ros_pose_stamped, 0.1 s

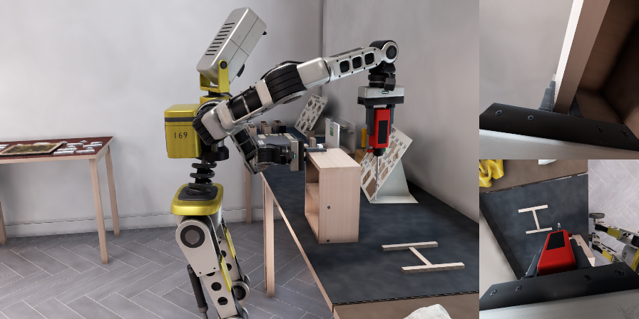R 520 -285 1202, 0 0 -100, -98 -20 -1, 42. L 419 59 1052, 100 7 0, 0 0 -100, 16. Base. Camera 192 -1452 1432, -5 97 -25, 100 4 -3
right_pose: {position: {x: 0.5199, y: -0.2850, z: 1.2019}, orientation: {x: -0.776, y: 0.631, z: -0.001, w: 0.003}}
right_gripper: {position: 0.0418}
left_pose: {position: {x: 0.4192, y: 0.0591, z: 1.0524}, orientation: {x: -0.519, y: 0.481, z: -0.482, w: 0.517}}
left_gripper: {position: 0.0159}
base: {forward: 0.0000, left: 0.0000, turn_left: 0.000}

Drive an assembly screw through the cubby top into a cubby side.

right_pose: {position: {x: 0.5019, y: -0.2446, z: 1.2308}, orientation: {x: -0.776, y: 0.631, z: -0.001, w: 0.003}}
right_gripper: {position: 0.0320}
left_pose: {position: {x: 0.4178, y: 0.0591, z: 1.0493}, orientation: {x: -0.521, y: 0.478, z: -0.480, w: 0.519}}
left_gripper: {position: 0.0000}
base: {forward: -0.0002, left: 0.0000, turn_left: 0.000}
